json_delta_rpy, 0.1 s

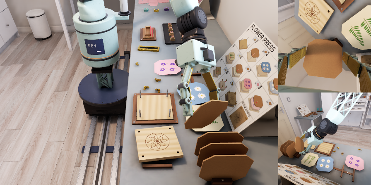R 960 545 134, 80 5 -60, -42 77 -49, 139. Base. Camera 1473 363 674, -75 -4 -65, -2 100 -4

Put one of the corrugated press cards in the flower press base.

{"arm": {"position": {"x": -4.3, "y": -4.3, "z": 2.3}, "rotation": {"roll": -3.3, "pitch": 0.5, "yaw": 3.1}, "grip": 0.74}}
